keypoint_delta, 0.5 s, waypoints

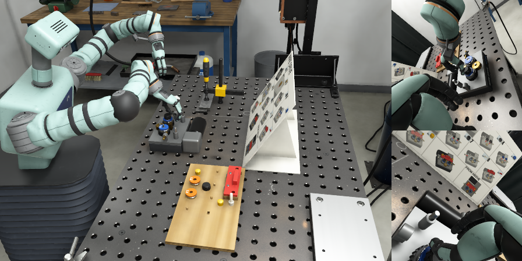R -128 717 1180, 0 100 0, 89 0 -45, 28, tips 34 25 101, 18 65 105, 3 65 105. L -179 623 1384, 0 100 -1, -37 0 93, 35, tips 13 -16 104, 18 -63 105, 3 -63 105. Camera 814, -3 55 83, 100 5 0

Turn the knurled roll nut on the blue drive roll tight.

R516501514484499505514499492t462483501i500500500m500500500 L497499498499499504502500496t500500500i500500499m500500500
